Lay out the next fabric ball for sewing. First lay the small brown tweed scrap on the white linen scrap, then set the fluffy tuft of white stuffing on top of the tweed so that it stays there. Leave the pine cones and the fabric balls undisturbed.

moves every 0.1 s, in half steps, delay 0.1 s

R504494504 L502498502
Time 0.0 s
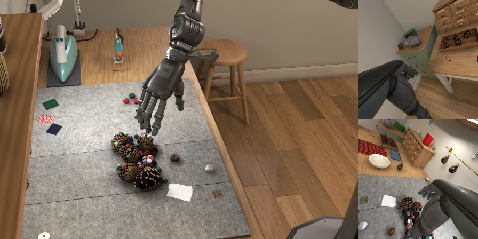C536 R495692509500600500444500417114t518487647i525624648m505625649r485625645l467623622e526585595 L627692319500600500556500583114t518513647i525376648m505376649r485375645l467377622e696683388

Rm500498500
Ri497500500m500477498r500488501l500497501
Ri495500500m500448482r500451492l502474508 L504498500
Ri494500499m502437454r502431465l507437495
Rm503457450r503444438l509430461
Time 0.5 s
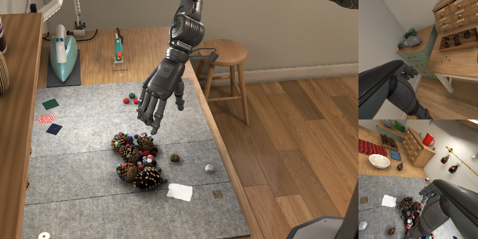C536 R495692509500600500444500417097t518487647i521623648m504581637r485587641l468603629e526584595 L627692319500600500556500583114t518513647i525376648m505376649r485375645l467377622e696683388

Ri498502499m502483467r503476447l506457446
Rl501490460
Rm500499493l500501486
Ri499500500m500500494r500500498l500502494
R510498499500504500500t500503501i500496500
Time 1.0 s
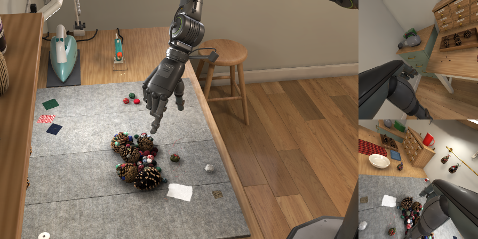C536 R495692509500600500444500417081t518487647i518621649m507552591r488548580l474545575e526584595 L627692319500600500556500583114t518513647i525376648m505376649r485375645l467377622e696683388

R517502492500510500500t500507501i500493500m500500499
R529510485500514500500t500510501i500491500
R536516481500518502500t500510500i500491500
R540524476500520502500t500510500i500490500
R544530474500522500500t500510500i500490498
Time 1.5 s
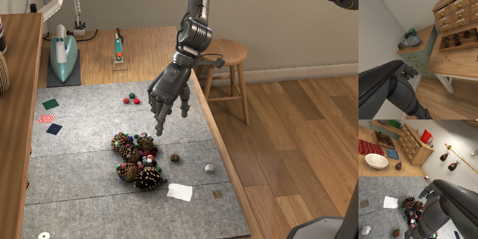C536 R499695506500600500437500423062t518500648i518608649m507552589r488548579l474547572e529597601 L627692319500600500556500583114t518513647i525376648m505376649r485375645l467377622e696683388

R545534470500524500500t500510500i500490492
R547538470500526500500t500510495i500490486
R547540468500526500500t500510488i501491484
R547542468500526500500t500509484i501492489
R547542468500526502500t501507485i502491495
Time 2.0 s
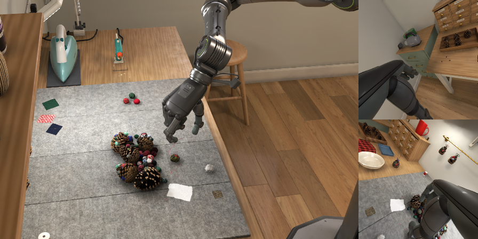C536 R508703500500600500423500436035t519517640i519589632m507552589r488548579l474547572e539635603 L627692319500600500556500583114t518513647i525376648m505376649r485375645l467377622e696683388

R545544470500526502500t501508491i501491499
R545544470500524500500t501509497i501490500
R544542472500524500500t501510499i501490500
R542540472500522500500t501507500i501495500
R540538474502522500500t501506500i501496500
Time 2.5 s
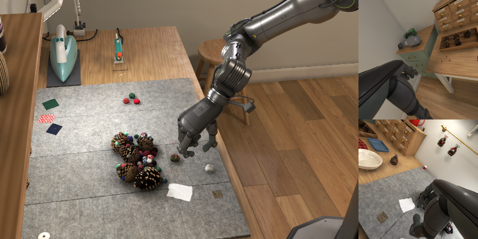C536 R517713493500600499413500452014t520531628i521575630m507551588r488548579l474547572e556670591 L627692319500600500556500583114t518513647i525376648m505376649r485375645l467377622e696683388

R536536475502520500500t500507500i500498500
R532532479502518502500t499498499i500496499l501500499
R530530481500516502500t500505497i501491496m500500497r500501497l501500497
R527526484500514502500t501500500i500500499m500501500r500501500l501500500
R523522486500512500500t501502501i500503501m500500501r500500501l500500501
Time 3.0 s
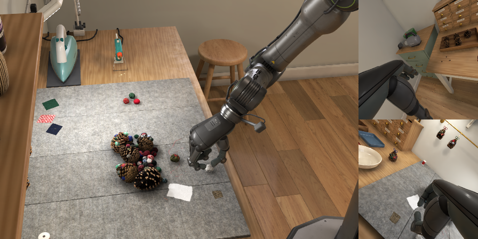C536 R524721488500600500407500464004t520538627i522567628m507551587r488548577l475547570e574690577 L627692319500600500556500583114t518513647i525376648m505376649r485375645l467377622e696683388

R519518488500510500500t500498501i499503502m500500502
R517516490500510500500t500505498i501495498m500500498r500500498l500500498
R513512493500508500500t500502500i500501500m500501500r499500500l500499500
R512508495500506500500m500500501r500500501
R508506495r500500501l500500501
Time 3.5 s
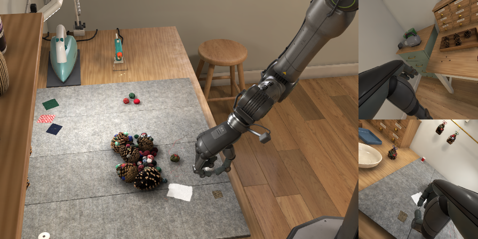C536 R528725485500600500404500471003t521540627i522570629m507552587r488548578l474546571e585697569 L627692319500600500556500583114t518513647i525376648m505376649r485375645l467377622e696683388

hold
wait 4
R502498502
R504498502
hold
hold
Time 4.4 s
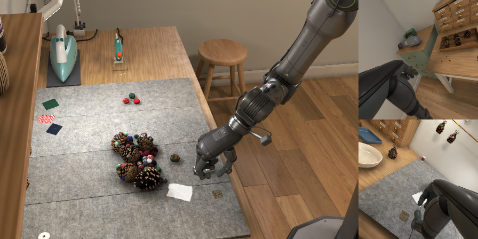C536 R528726485500600500404500472005t521539628i522572629m507552589r488548579l474546571e587699568 L627692319500600500556500583114t518513647i525376648m505376649r485375645l467377622e696683388

hold
R502502500500502500500
R504522496
R507546491
R507564489
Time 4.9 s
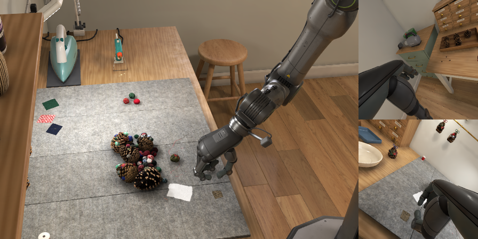C536 R529728484500600500404500473005t521539628i522572629m507552589r488548579l474546571e588699567 L627692319500600500556500583114t518513647i525376648m505376649r485375645l467377622e696683388

R507566491500500502500
R506556495
R504542498
R502524500
hold
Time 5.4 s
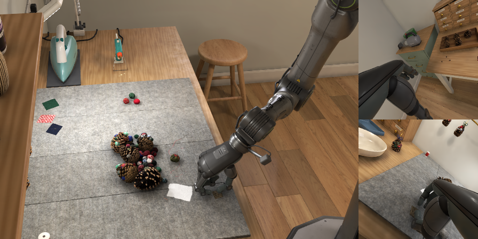C536 R530740483500600501404500473005t521539628i522572629m507552589r488548579l474546571e598702564 L627692319500600500556500583114t518513647i525376648m505376649r485375645l467377622e696683388

hold
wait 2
Rt500503500i500498500
Rt500505500i500496500
Ri500496500
Rt500503500i500496500
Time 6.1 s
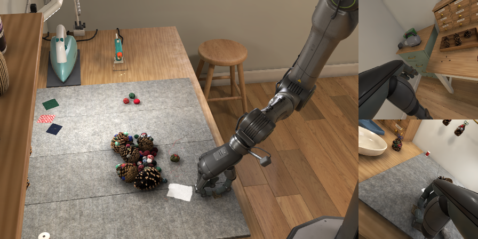C536 R530741483500600500404500473000t521543628i522570629m507552588r488548579l474546571e599702563 L627692319500600500556500583114t518513647i525376648m505376649r485375645l467377622e696683388

Rt500503501i501496501
Ri501496500
Rt500503500i501495500
Rt500504500i500495500
Rt500504500i500495500
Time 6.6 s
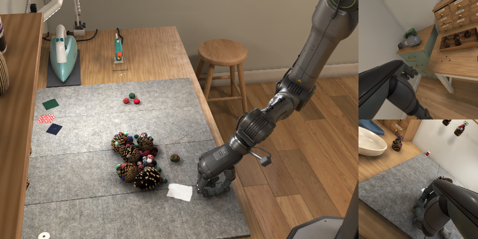C536 R530741483500600500404500473000t521546628i523564630m507552588r488548579l474546571e599702563 L627692319500600500556500583114t518513647i525376648m505376649r485375645l467377622e696683388

Rt500501499i500499499
Rt501504497i501496497m500500498r500500499l501500499
Rt501507496i501493496m500500496r500500496l501500497
R500498502
R502486502t501507497m500500496r500500496l501501497
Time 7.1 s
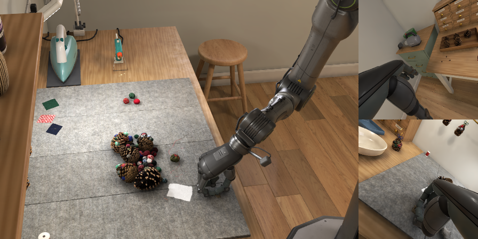C536 R530741483500600500404500473000t521547628i523562629m508552585r488548576l475546569e599702563 L627693319500600500556500583114t518513647i525376648m505376649r485375645l467377622e696683388

R502472502m500500496r500500497l501501497
R502454500m500500496r500500497l501501497
R500446500m500500496r500501497l500500497
R500446500m500500496r500501497l500500497
R500456500m500500496r500501497
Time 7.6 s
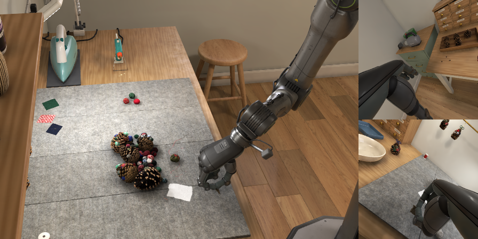C536 R530733483499600500404499473000t521547628i523562629m508552579r488548571l475548564e596701564 L627692319500600500556500583114t518513647i525376648m505376649r485375645l467377622e696683388

R502472502m500501497r500501497l500501498
Rm500501498l500501498
Rm500502498r499501498
Rm500501499r499502499l500501499
hold
R496500502r500502499
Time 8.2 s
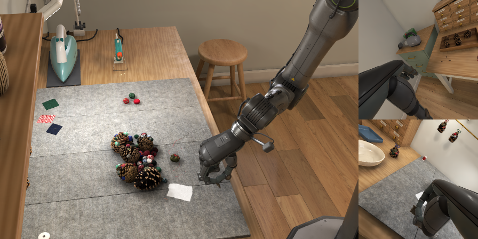C536 R530729483500600500404500473000t521547628i523562629m508554575r488550567l474549561e592701564 L627692319500600500556500583114t518513647i525376648m505376649r485375645l467377622e696683388

R478500506500502500500r500501499
R455502512
R429506519500504500500
R417512518
R417522512498504500500
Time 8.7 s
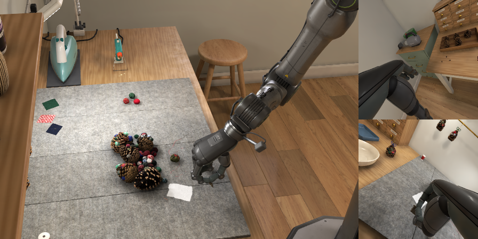C536 R523730484500600500403500474000t521547628i523562629m508554575r488551566l474549561e584698567 L627692319500600500556500583114t518513647i525376648m505376649r485375645l467377622e696683388

R426532503498504500500
R442534497
R455532492
R467526493
R477520494
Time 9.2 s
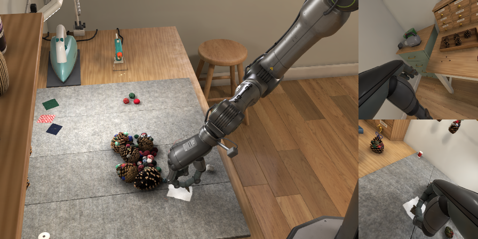C536 R508736485501600500403500476000t521547628i523562629m508554575r488551566l474549561e572693569 L627692319500600500556500583114t518513647i525376648m505376649r485375645l467377622e696683388

hold
hold
hold
R502498502
Rt501504498i501497498m500499501r500499501l500500501
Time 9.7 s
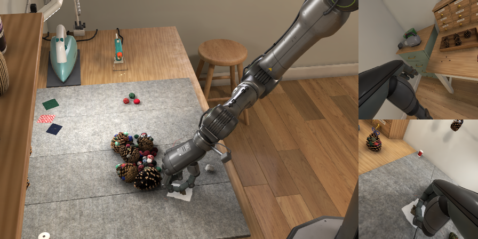C536 R505739484500600500403500476000t521547628i523562629m508554575r488551566l474549561e570693568 L627692319500600500556500583114t518513647i525376648m505376649r485375645l467377622e696683388

R500496500t500493501i499508500m500499506r500498505l500499502
R498494500t500484500i498518500m500499510r500498509l501498506
R498492500t499482499i497518500m500499511r500498509l501497509
R498488500t499487499i498513500
R502482500m499500504
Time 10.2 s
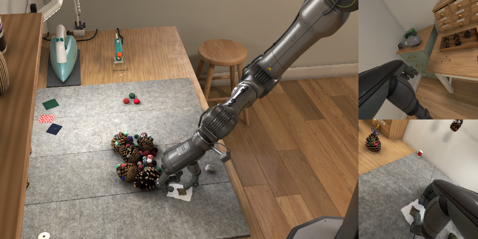C536 R504739484500600500403500476017t520531627i520580629m508552586r488548576l474546569e570693568 L627692319500600500556500583114t518513647i525376648m505376649r485375645l467377622e696683388

R508468503t500498501r500500502
R521456512i500501500
R539448535
R560452561
R574464582
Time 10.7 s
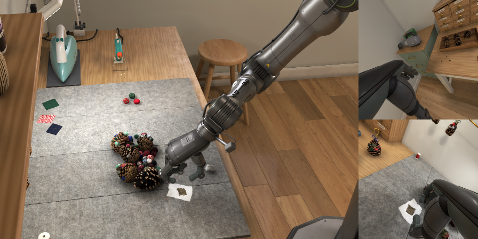C536 R508731487499600500403499476022t520528628i520584629m507552589r488548579l474546571e569691571 L627693319500600500556500583114t518513647i525376648m505376649r485375645l467377622e696683388

R579480593
R572490590
R564494581
R550496564
R538496547
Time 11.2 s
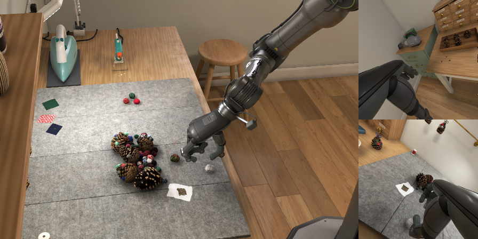C536 R523727505499600499403499476022t520528628i520584629m507552589r488548579l474546571e579683591 L627692319500600500556500583114t518513647i525376648m505376649r485375645l467377622e696683388

R523498528
R511498515
hold
hold
hold
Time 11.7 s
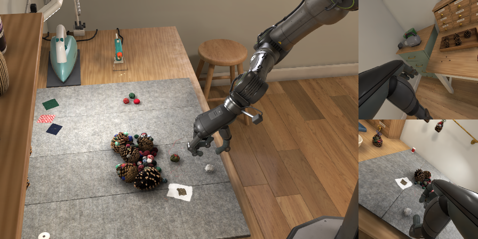C536 R527727510500600500403500476022t520528628i520584629m507552589r488548579l474546571e583679598 L627692319500600500556500583114t518513647i525376648m505376649r485375645l467377622e696683388

R505516493502500500500
R507534487
R508550483
R507554487
R505550493500498500500
R504540498
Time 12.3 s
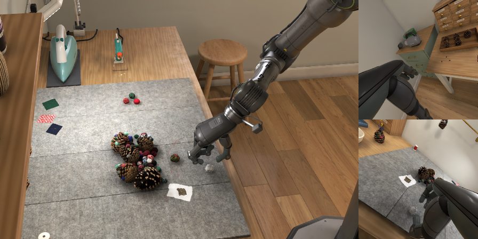C536 R528735508500600501403500476022t520528628i520584629m507552589r488548579l474546571e589685593 L627692319500600500556500583114t518513647i525376648m505376649r485375645l467377622e696683388

R502522500
R502510502
hold
hold
hold
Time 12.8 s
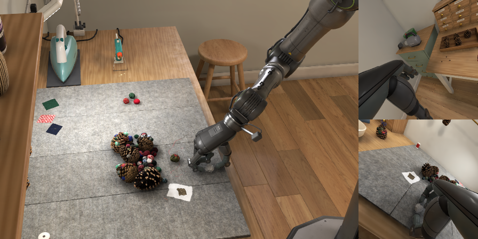C536 R528740508500600500403500476022t520528628i520584629m507552589r488548579l474546571e593687591 L627692319500600500556500583114t518513647i525376648m505376649r485375645l467377622e696683388

Rt500504500i500497500
Rt501507500i501493500
Rt501510499i501490500
Rt500509500i501490500
Rt500506500i500495500
Rt500496500i500499500
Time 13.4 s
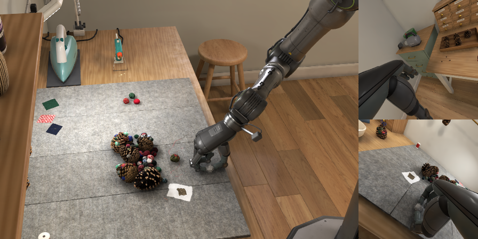C536 R528740508500600500403500476008t521538628i521574630m507552588r488548579l474546571e593687591 L627692319500600500556500583114t518513647i525376648m505376649r485375645l467377622e696683388

Rt500496499i501497499m500500499r500500498l501501499
Rt500500498i501493497m501500496r500500496l501501497
R502490500t500504498i501493497
R502478500t501504498i501494498m500500496r500500496l501500497
R502464500t501504499m500500496r500500497l501501497
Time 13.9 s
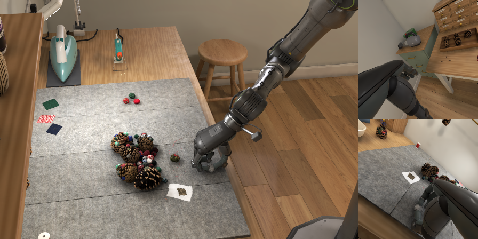C536 R528740508500600500403500476004t521538626i522567627m508552585r488548575l475547568e593687592 L627692319500600500556500583114t518513647i525376648m505376649r485375645l467377622e696683388

R502452500i500497500m500500496r500500497
R502450502t500503500i500497500m500500496r500501497l500500497
R502454500i500498501m500500496r500501497l500500497
R502466500t500501501r500501497
Rm500501499r499501498l500501499
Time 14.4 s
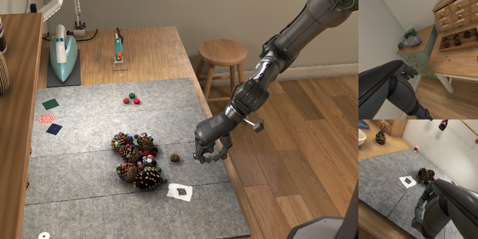C536 R528731508500600500403500476000t521542626i523563628m508552578r489549570l475548563e587684594 L627692319500600500556500583114t518513647i525376648m505376649r485375645l467377622e696683388

Rt500500501i500499501m500501502r499501501l500501501
R502496502m500500503r500500503l500500503
Rm500500504r500499503l500499503
Rm500500504r500499503l501499503
R495498492m500500504r500499503l501499503
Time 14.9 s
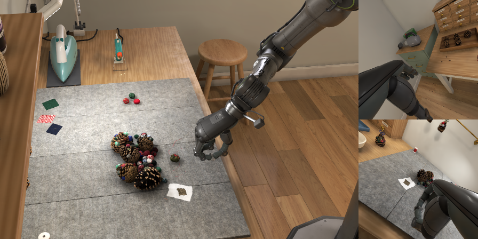C536 R528729508500600500403500476000t521542627i522563630m508552580r488549572l474548565e586683594 L627692319500600500556500583114t518513647i525376648m505376649r485375645l467377622e696683388

R482498480m500500503r500500503
R464498459m499500503r500500502l500500502
R448496440
R437496425r500500501
R430496418m500500501
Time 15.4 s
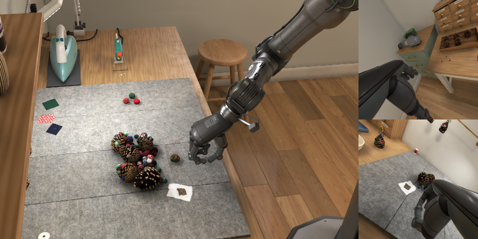C536 R523729502500600500403501476000t521542627i523563630m507552585r488548576l474547569e580686588 L627692319500600500556500583114t518513647i525376648m505376649r485375645l467377622e696683388

R430502420500502502500l501500501
R439512427m500500501r500500501
R455526446
R473540466
R489544485
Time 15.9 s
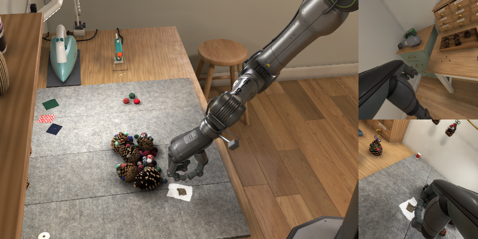C536 R508731486500600501403501476000t521542627i523563630m507551586r488549577l475547570e569691570 L627693319500600500556500583114t518513647i525376648m505376649r485375645l467377622e696683388

R498540496
R502528502
hold
hold
hold
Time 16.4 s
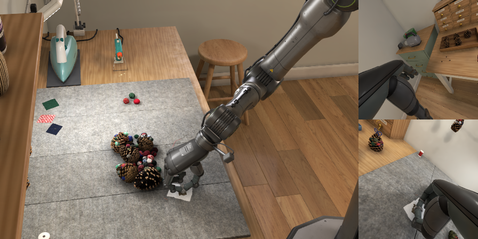C536 R506739484500600501403500476000t521542627i523563630m507551586r488549577l475547570e572694567 L627692319500600500556500583114t518513647i525376648m505376649r485375645l467377622e696683388

hold
hold
R502498500
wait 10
R502496502i500501500m500500501
R502494502t499496501i499507501r500499501l500500501
Rt499490501i498515500m500500502
R502494500t499488502i498517500r500500501
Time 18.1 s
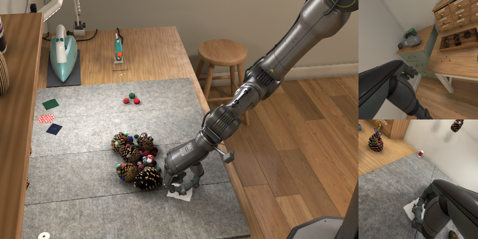C536 R506739484500600500403500476002t521539628i522568630m507551587r488548578l475547570e572694567 L627692319500600500556500583114t518513647i525376648m505376649r485375645l467377622e696683388

R502494500
R502492500t500497500
R502492500t500499499
R502488502
R502474502
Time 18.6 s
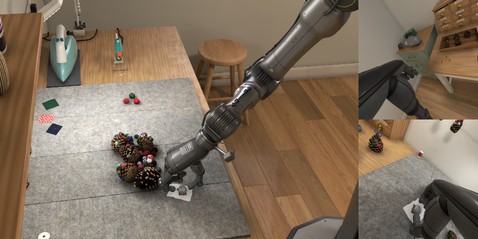C536 R506738484500600500403500476020t520529628i520582630m507551588r488548578l475547571e571694567 L627692319500600500556500583114t518513647i525376648m505376649r485375645l467377622e696683388

R504456502
R514432503
R527414508
R545406512
R560408517
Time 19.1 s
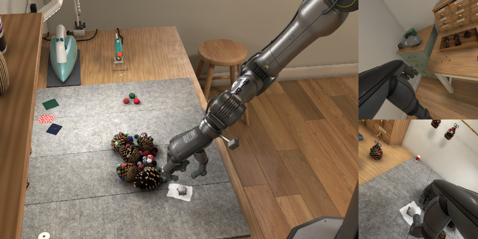C536 R509725484499600500403499476020t520529628i520582630m507551588r488548578l475547571e567691569 L627692319500600500556500583114t518513647i525376648m505376649r485375645l467377622e696683388

R566420518
R562430516
R551444513
R541456510
R527472506
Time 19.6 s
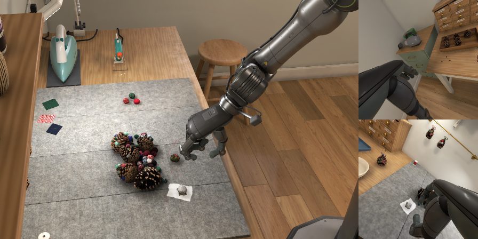C536 R521710487499600500403499476020t520529628i520582630m507551588r488548578l475547571e566689572 L627692319500600500556500583114t518513647i525376648m505376649r485375645l467377622e696683388

hold
hold
R502498502
hold
hold
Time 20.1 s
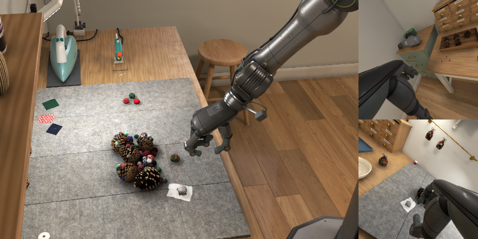C536 R523708488500600501403500476020t520529628i520582630m507551588r488548578l475547571e566689571 L627692319500600500556500583114t518513647i525376648m505376649r485375645l467377622e696683388

hold
hold
hold
hold
hold
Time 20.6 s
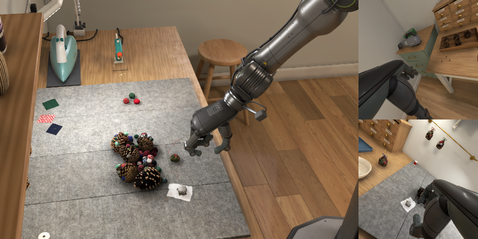C536 R523708488500600501403500476020t520529628i520582630m507551588r488548578l475547571e565689571 L627692319500600500556500583114t518513647i525376648m505376649r485375645l467377622e696683388

hold
hold
hold
hold
hold
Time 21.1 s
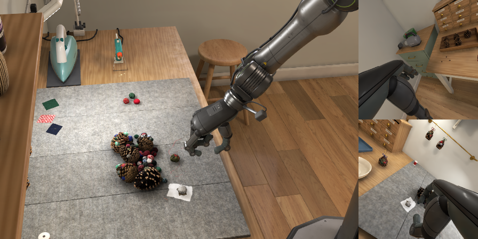C536 R523708488500600501403500476020t520529628i520582630m507551588r488548578l475547571e565689571 L627692319500600500556500583114t518513647i525376648m505376649r485375645l467377622e696683388

done
